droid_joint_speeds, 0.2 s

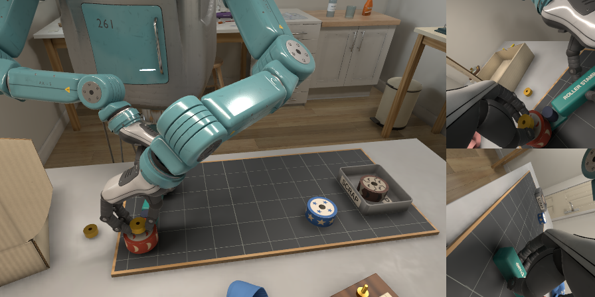R joints 58 6 -87 93 32 -49 -10, 404 144 31, 44 4 -90, -8 100 1, 21, tips 13 28 124, 21 64 125, 3 65 124. L joints 57 32 -51 74 84 -72 -56, 530 155 62, 0 0 -100, -14 99 0, 18, tips 15 -29 124, 23 -63 125, 6 -62 124. Torso joints 317. Base. Camera 837 342 451, -81 -11 -58, -14 99 1

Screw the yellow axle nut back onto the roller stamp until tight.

[0.00, 0.00, 0.00, 0.00, -0.01, 0.00, 0.00, 0.93, 0.000, 0.000, 0.000, 0.000, 0.000, 0.000, 0.000, 0.000, 0.000, 0.62, -0.71, -0.25, -1.52, 0.40, -1.20, -2.33, 0.96, -0.006, 0.088, 0.035, 0.007, -0.046, 0.017, 0.002, -0.030, 0.014, 0.000, 0.000, 0.000, 0.00]
